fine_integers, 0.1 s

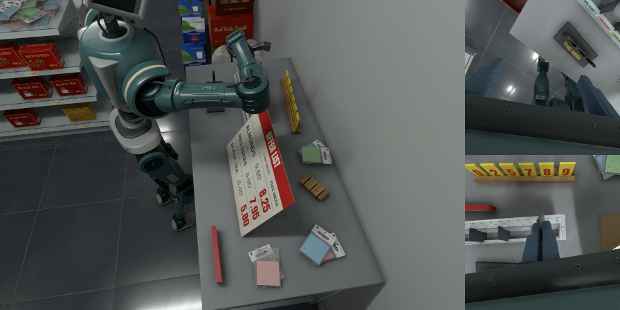R 473 -203 265, 44 -15 -88, -28 -96 2, 3. L 420 218 379, 0 0 -100, 1 -100 0, 110. Base. Camera -87 -885 993, 30 48 -82, 84 -54 0
47321,-20282,26525,29399,-4155,7267,304,42020,21807,37892,31400,186,-35,11000,0,0,0

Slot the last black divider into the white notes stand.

46826,-16478,23738,29009,-5044,7754,0,42021,21771,37921,31393,183,-30,11000,-2,-1,0
